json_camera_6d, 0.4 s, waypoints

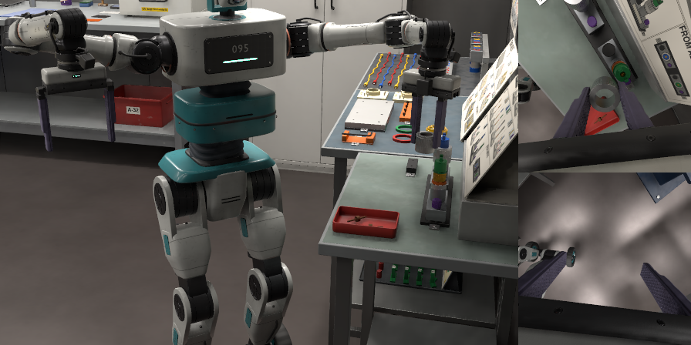R -398 -72 1612, 1 93 37, -89 17 -42, 128. L 406 -78 1758, 0 93 37, 78 23 -59, 46. Base. Camera 771, -1 -93 -37
{"right": {"position": [-0.398, -0.072, 1.612], "rotation": [0.450, 0.327, -0.831, -0.893, 0.171, -0.416], "gripper": 0.128}, "left": {"position": [0.406, -0.078, 1.758], "rotation": [0.631, -0.282, 0.723, 0.776, 0.233, -0.586], "gripper": 0.046}, "base": [0.000, 0.000, 0.000]}

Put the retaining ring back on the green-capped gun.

{"right": {"position": [-0.398, -0.072, 1.611], "rotation": [0.450, 0.327, -0.831, -0.893, 0.172, -0.416], "gripper": 0.128}, "left": {"position": [0.444, -0.076, 1.747], "rotation": [0.526, -0.313, 0.791, 0.851, 0.191, -0.490], "gripper": 0.036}, "base": [0.000, 0.000, 0.000]}
